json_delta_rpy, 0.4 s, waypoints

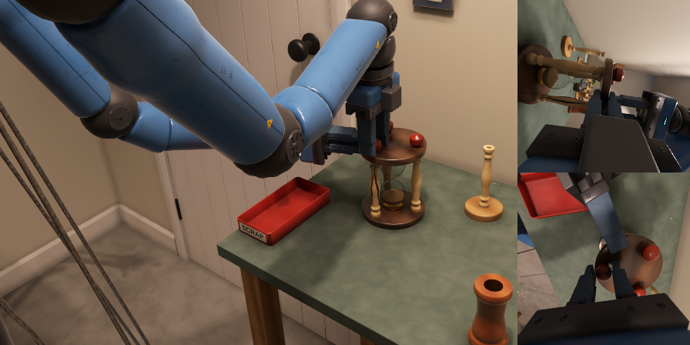R 590 -42 169, 0 0 -100, 98 19 0, 31. L 609 4 146, 45 -89 0, 0 0 100, 13. Base. Camera -96 -718 718, 46 72 -52, 79 -60 -12

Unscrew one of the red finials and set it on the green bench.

{"right": {"position": {"x": 0.0, "y": 0.0, "z": -0.7}, "rotation": {"roll": 0.0, "pitch": 0.0, "yaw": -50.4}}, "left": {"position": {"x": 0.2, "y": 0.0, "z": 0.0}, "rotation": {"roll": 0.0, "pitch": 0.1, "yaw": 0.0}, "grip": 0.01}, "base": {"forward": 0.2, "left": 0.4, "turn_left": 0.0}}
